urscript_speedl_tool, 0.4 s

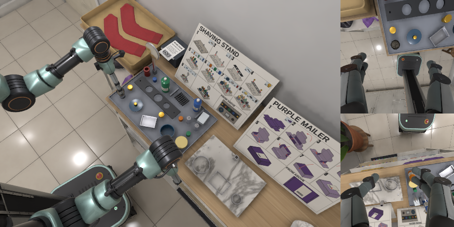R -14 843 164, 0 100 0, -61 0 80, 71, tips 0 -49 146, 12 39 147, -12 39 147. L -249 844 546, 0 100 0, 54 0 -84, 126, tips 0 75 145, 12 -74 147, -12 -74 147. Base. Camera 1032, 0 91 41, 100 0 0

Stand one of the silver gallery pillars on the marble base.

speedl(in_tool([0.003, 0.000, 0.000, 0.00, -0.01, -0.02]), a=5) # right
rq_move(168) # right
set_thumb([0.000, 0.033, 0.000]) # right
set_index([0.000, -0.019, 0.000]) # right
set_middle([0.000, -0.019, 0.000]) # right
speedl(in_tool([-0.003, -0.001, -0.001, 0.00, 0.00, 0.00]), a=5) # left
rq_move(0) # left
set_thumb([0.000, 0.000, 0.000]) # left
set_index([0.000, 0.000, 0.000]) # left
set_middle([0.000, 0.000, 0.000]) # left
set_base([0.063, -0.035, 0.232])
